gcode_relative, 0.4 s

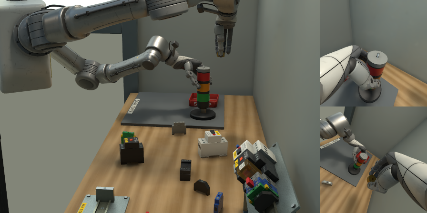R 689 -245 314, 0 0 -100, 55 84 1, 20, tips 15 31 134, 26 67 136, 7 69 135, -11 62 132. L 726 -72 148, 22 -63 -74, -94 -33 0, 43, tips 14 -21 134, 25 -79 135, 6 -81 136, -12 -76 131. Base. Camera -206 -1614 656, 41 85 -32, 90 -44 -1

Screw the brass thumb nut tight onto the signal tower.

T1 G91 G1 X2.3 Y9.8 Z-1.4 A0.1 B0.1 C4.0 S5.4
T2 G91 G1 X0.0 Y0.0 Z0.0 A0.0 B0.0 C0.0 S41.3
T2 M100 (thumb) 1.0 18.0 3.7
T2 M100 (index) 1.2 -9.2 0.9
T2 M100 (middle) -0.5 -7.3 1.4
T2 M100 (ring) -0.1 -2.9 0.5
